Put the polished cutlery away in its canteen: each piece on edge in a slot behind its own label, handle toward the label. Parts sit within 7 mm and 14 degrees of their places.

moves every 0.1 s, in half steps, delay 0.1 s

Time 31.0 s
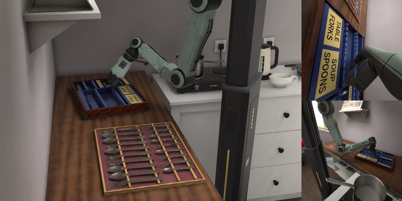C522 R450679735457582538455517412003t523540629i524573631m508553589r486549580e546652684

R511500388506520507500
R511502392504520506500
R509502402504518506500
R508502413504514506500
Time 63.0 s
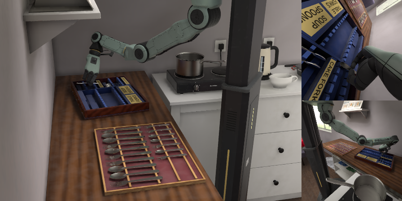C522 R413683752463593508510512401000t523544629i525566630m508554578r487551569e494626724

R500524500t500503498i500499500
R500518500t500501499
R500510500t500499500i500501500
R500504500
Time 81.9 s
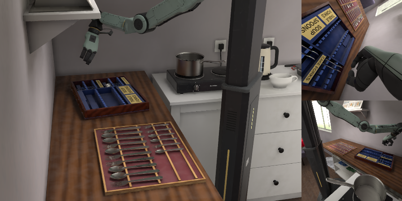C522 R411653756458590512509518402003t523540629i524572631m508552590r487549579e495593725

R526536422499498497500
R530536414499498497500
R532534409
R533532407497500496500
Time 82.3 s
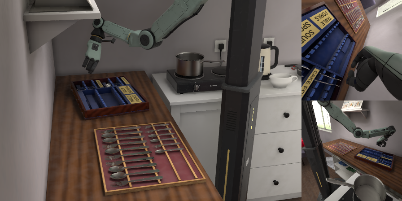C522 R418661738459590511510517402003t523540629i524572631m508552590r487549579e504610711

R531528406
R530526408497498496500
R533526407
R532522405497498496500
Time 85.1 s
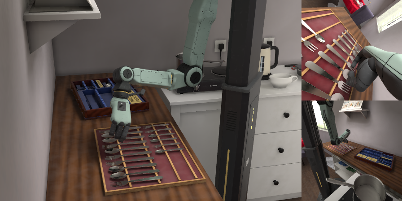C522 R471682587476597503518507402005t522539629i524574631m508552590r487549579e545636661

R530502404495498496500
R531502402
R531502402497498496500t500499500
R531502402497498496500
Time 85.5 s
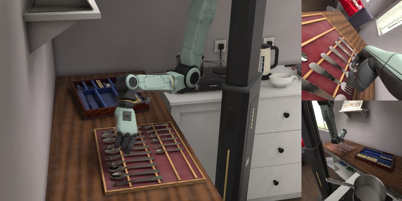C522 R478682565479598501520506402005t522539629i524574631m508552590r487549579e541634652

R531502402495498496500
R533502403495498496500
R531504406497498496500
R523512423
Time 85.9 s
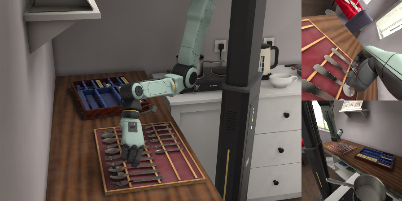C522 R486683544482598500521504402006t522538629i524574631m508552590r487549579e537630641

R515520445496500498500
R507524470
R500520491
R497512501
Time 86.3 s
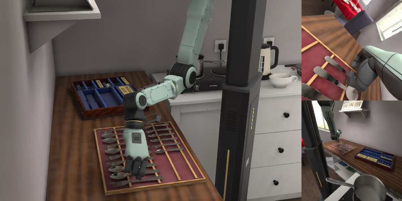C522 R488688536482598499521503402006t522538629i524574631m508552590r487549579e536628636

hold
hold
hold
R500518504500498500500
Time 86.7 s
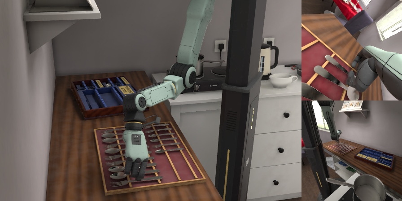C522 R488689536482598499521502402006t522538629i524574631m508552590r487549579e536628636

R501534507t500501500i500499500
R500532504
R499522502t500502500
R499514502t500502499i500498499m500500499
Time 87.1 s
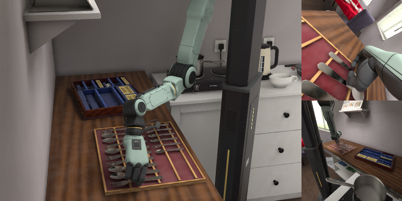C522 R488695537482598498522502402004t522539629i524573631m508552590r487549579e535628636

R499512502t500501500i500499500m499500500
R500506500
hold
Rt500501500i500498500
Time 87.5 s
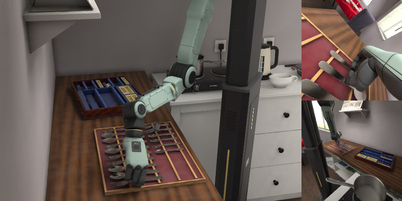C522 R488697537482598498522502402003t522540629i524572631m507552589r487549579e535628636

Rt500504500i500495500
hold
Rt501504500i501494500
R501502503503500499500t500500499i500498498
Rt501502498i501496497m501500498r500500499
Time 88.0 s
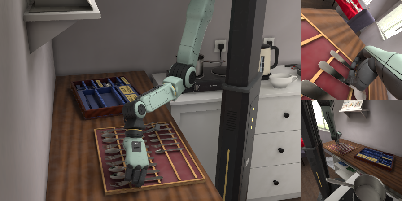C522 R488696537482598498522502402000t522543629i524569632m507552589r487549579e535628636

Rt501503498i501496497m501500496r500500496
R500502500
Rm500500496r500500496
Rt500504499m500500496r500500497
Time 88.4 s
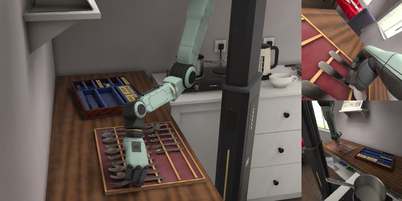C522 R488696537483599499522503402000t522543628i525568630m508552586r487549576e535628636

Rm500500496r500500497
Rt500504498m500500496r500500497
Rm500500496r500501497
R500498500
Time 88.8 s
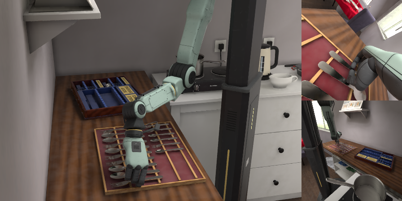C522 R488696537483599499522503402000t522543628i525568630m508552581r487549572e535628636

R500496500m500501497r500501497
R500494500
R500492500
R500488500r499501499
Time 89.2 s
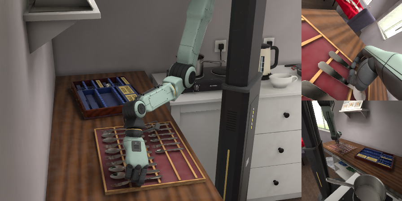C522 R488696537483599499522503403000t522544628i525568630m508553577r487550569e535628636

R499476502
R497460505m500501499
R493444523t501504499r500501500
R487436545
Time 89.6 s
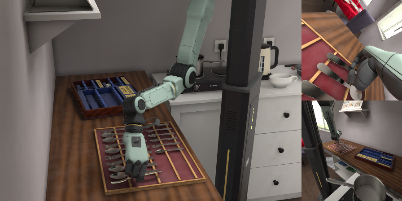C522 R488689538483598499522503403000t522544628i525567630m508554577r486551568e536629638

R483448569
R476468588
R473486598
R473494598
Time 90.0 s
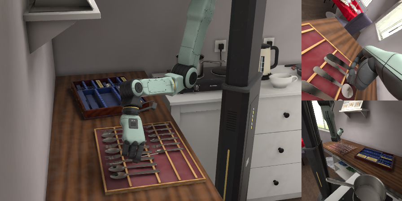C522 R483679554482598498522502402000t522544629i525567629m508554576r486552568e539633649

R473498598
R473500598502502501500
R472500600
R473498598
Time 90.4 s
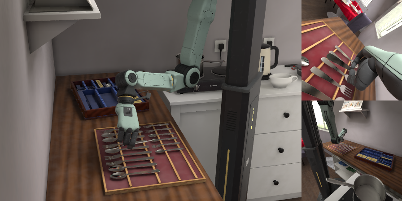C522 R478678576482598499521502402000t522544629i525567629m508554576r486552568e543635659

R473498598
R473500598503502499500
R472500600t501504497i500497500
R472500600
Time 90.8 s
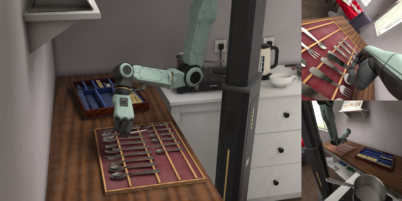C522 R472678598482598499520502402000t522544629i525567629m508554576r486552568e547636665

R473498598
R472498600
R472500600503502499500
R472500600
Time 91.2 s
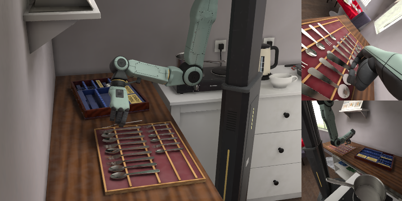C522 R466677620482598499520502402000t522544629i525567630m508554576r486552568e547637669

R472500597
R472500597
R472500600
R472500600502502501500
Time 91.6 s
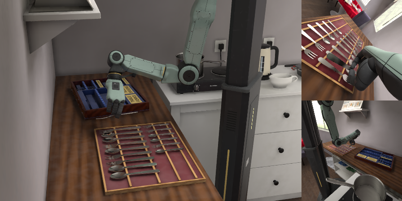C522 R460677642483598499520502402000t522544629i525567630m508554576r486552568e542636672

R473500598
R473500598
R471500599
R472500600503502499500
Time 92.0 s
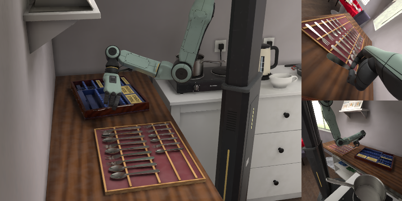C522 R454677664482598499519502402000t522544629i525567630m508554576r486552568e535634677

R473500598
R474500592
R480506570
R487512545
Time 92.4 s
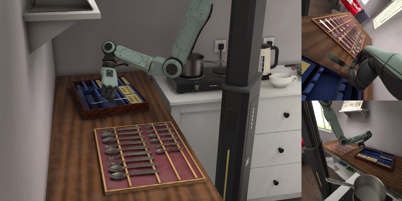C522 R449677684482598499518503402000t522544629i525567630m508554576r486552568e527631684

R495510520
hold
hold
R498514499503502499500
